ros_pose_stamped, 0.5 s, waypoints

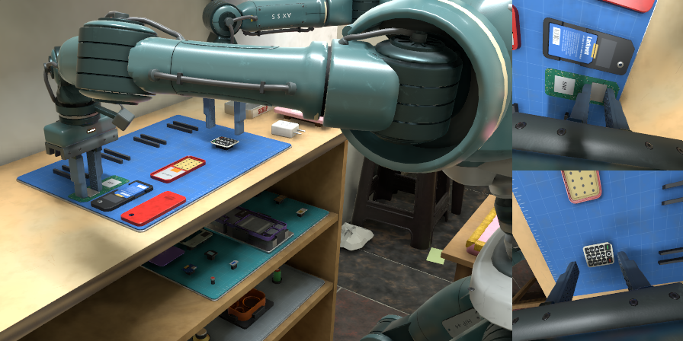R 528 -78 54, -1 0 -100, 100 3 -1, 60. L 588 221 18, -1 1 -100, 0 100 1, 21. Base. Camera -154 793 458, 52 -75 -41, -82 -57 1
right_pose: {position: {x: 0.5275, y: -0.0776, z: 0.0540}, orientation: {x: -0.698, y: -0.716, z: 0.003, w: 0.004}}
right_gripper: {position: 0.0597}
left_pose: {position: {x: 0.5877, y: 0.2209, z: 0.0181}, orientation: {x: -0.002, y: -1.000, z: -0.003, w: 0.003}}
left_gripper: {position: 0.0212}
base: {forward: 0.0000, left: 0.0000, turn_left: 0.000}

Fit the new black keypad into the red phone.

right_pose: {position: {x: 0.5295, y: -0.0787, z: 0.0261}, orientation: {x: -0.709, y: -0.705, z: -0.001, w: 0.000}}
left_pose: {position: {x: 0.5879, y: 0.2209, z: 0.0172}, orientation: {x: -0.001, y: -1.000, z: -0.003, w: 0.003}}
left_gripper: {position: 0.0174}
base: {forward: -0.0001, left: 0.0000, turn_left: 0.000}
